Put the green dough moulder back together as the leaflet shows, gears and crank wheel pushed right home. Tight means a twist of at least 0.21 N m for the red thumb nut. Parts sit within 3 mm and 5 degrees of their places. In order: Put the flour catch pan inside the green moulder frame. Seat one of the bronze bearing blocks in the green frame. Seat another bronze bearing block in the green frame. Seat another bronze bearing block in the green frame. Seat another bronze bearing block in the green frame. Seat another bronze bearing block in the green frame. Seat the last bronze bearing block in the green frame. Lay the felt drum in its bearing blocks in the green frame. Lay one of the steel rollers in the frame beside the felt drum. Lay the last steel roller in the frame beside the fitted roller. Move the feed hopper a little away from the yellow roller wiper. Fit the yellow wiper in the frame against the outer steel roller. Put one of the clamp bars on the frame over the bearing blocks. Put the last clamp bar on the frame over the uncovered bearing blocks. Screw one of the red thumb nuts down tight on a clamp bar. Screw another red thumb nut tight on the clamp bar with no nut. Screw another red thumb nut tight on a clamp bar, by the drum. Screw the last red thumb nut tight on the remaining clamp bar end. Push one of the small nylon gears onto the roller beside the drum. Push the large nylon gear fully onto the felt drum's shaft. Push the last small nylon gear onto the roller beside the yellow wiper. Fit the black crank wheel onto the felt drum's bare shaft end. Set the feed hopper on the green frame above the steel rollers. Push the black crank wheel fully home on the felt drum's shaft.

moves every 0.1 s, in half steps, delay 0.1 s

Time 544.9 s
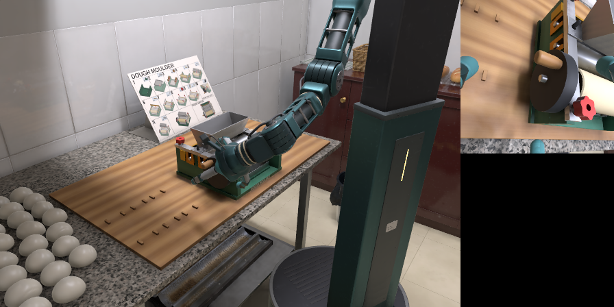C526 R489628477461558571580484557131t500426652i564537652m436537653e561568498

hold
R500502500
hold
hold
R496506509
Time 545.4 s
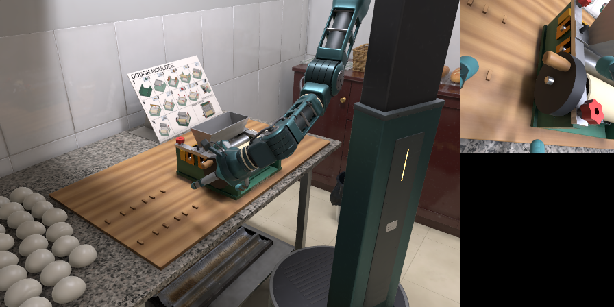C526 R489629477459558571579483559131t500426652i564537653m436537653e561568497

R491512516
R486520525
R483524530
R482526532
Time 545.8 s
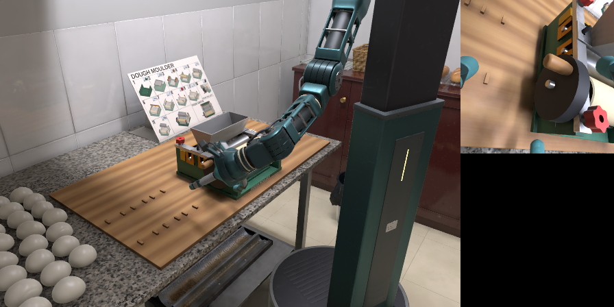C526 R487632481460558571579483559131t500426652i564537652m436537653e560569500

R483526530
R485522527
R488518523
R491514516
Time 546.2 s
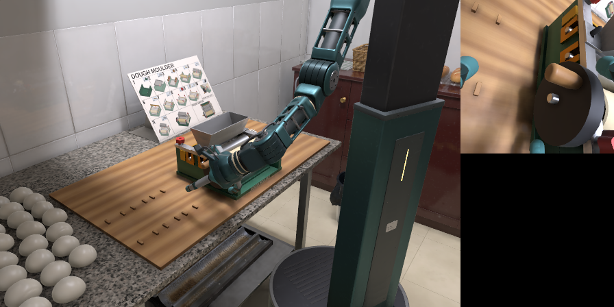C526 R483636487460558571579483559131t500426652i564537652m436537653e558569501

R494508509
R497504505
hold
R500500500
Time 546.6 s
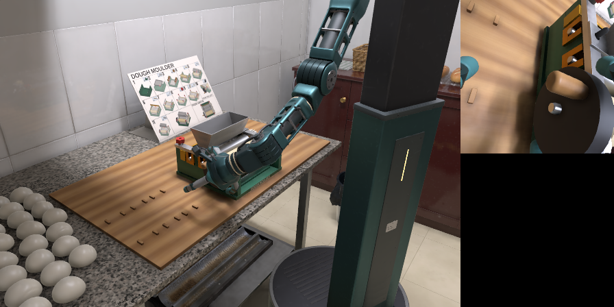C526 R482639489460558571579483559131t500426652i564537653m436537653e557569502

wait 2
Rt500504500i498499500m502499500
Rt500509500i493496500m507496500
Rt500512500i490494500m510494500
Ri490494500m510494500
